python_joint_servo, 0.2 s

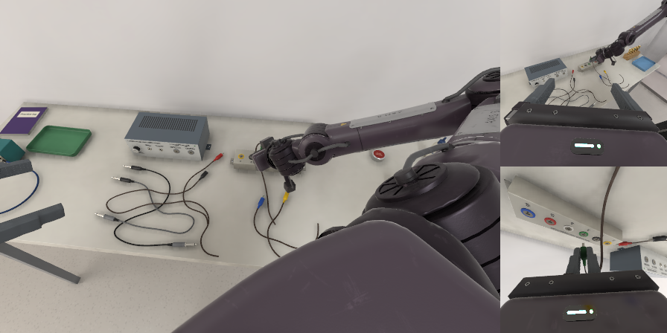R joints 31 86 -70 121 -12 -50 97, 471 -392 882, 66 -27 -70, 21 96 -18, 12. L joints 42 56 -26 116 -63 22 -117, 468 74 1145, 14 -90 -41, -99 -15 1, 110. Torso joints 760. Camera 112 -48 1463, 47 -38 -80, -63 -78 0
right.servo_j([0.546, 1.497, -1.215, 2.104, -0.210, -0.871, 1.699])
right.gripper.move(0.012)
left.servo_j([0.726, 0.976, -0.450, 2.024, -1.103, 0.388, -2.046])
left.gripper.move(0.110)
torso.move(0.760)

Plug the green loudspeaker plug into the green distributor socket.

right.servo_j([0.543, 1.459, -1.193, 2.080, -0.263, -0.919, 1.942])
right.gripper.move(0.007)
